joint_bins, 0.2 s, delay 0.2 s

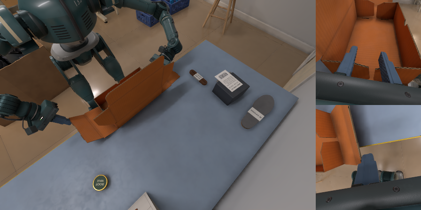R joints 56 82 -60 121 94 -59 38, 417 -274 849, 31 43 -85, 3 -89 -45, 0. L joints 46 55 -52 96 128 -56 -83, 478 135 853, 9 -92 -38, -98 -3 -18, 42. Torso joints 283. Base. Camera 874 -157 1476, -36 31 -88, 67 74 -1

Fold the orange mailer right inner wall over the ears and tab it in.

145 115 124 132 120 106 144 0 129 128 128 129 128 128 129 100 127 128 128 128
